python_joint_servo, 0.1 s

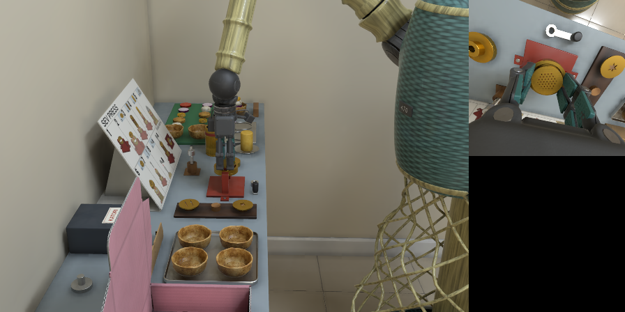R joints 137 21 10 122 -57 -27 64, 614 -254 93, 0 0 -100, 29 96 0, 53. Torso joints 664. Base. Camera 938 1152 735, -22 -89 -40, -97 24 -1
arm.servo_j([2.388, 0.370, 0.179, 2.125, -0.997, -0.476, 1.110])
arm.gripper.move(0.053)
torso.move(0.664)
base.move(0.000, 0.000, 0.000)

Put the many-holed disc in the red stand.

arm.servo_j([2.383, 0.368, 0.177, 2.123, -0.999, -0.470, 1.111])
arm.gripper.move(0.050)
